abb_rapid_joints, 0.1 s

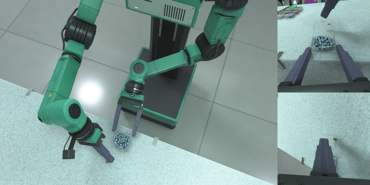R joints 55 7 -26 46 -126 75 9, 606 14 813, 22 54 -81, 11 -84 -53, 0. L joints -1 5 -52 88 -71 -58 -93, 494 13 762, 94 12 -31, 12 -99 0, 61. Torso joints 669. Camera 671 155 1579, -37 -17 -91, -37 93 -2
T_ROB_R: MoveAbsJ [54.7,6.5,-26.5,46.1,-125.7,75.1,9.2], vmax, fine, tool0;
T_ROB_R: g_MoveTo 0.0;
T_ROB_L: MoveAbsJ [-0.8,5.2,-51.5,87.6,-70.8,-57.7,-92.9], vmax, fine, tool0;
T_ROB_L: g_MoveTo 61.5;
Set_torso [669.4];

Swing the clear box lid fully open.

T_ROB_R: MoveAbsJ [58.0,9.3,-26.1,49.6,-123.8,80.9,11.7], vmax, fine, tool0;
T_ROB_R: g_MoveTo 40.0;
T_ROB_L: MoveAbsJ [-1.0,5.2,-51.4,87.9,-70.3,-57.7,-93.3], vmax, fine, tool0;
T_ROB_L: g_MoveTo 80.0;
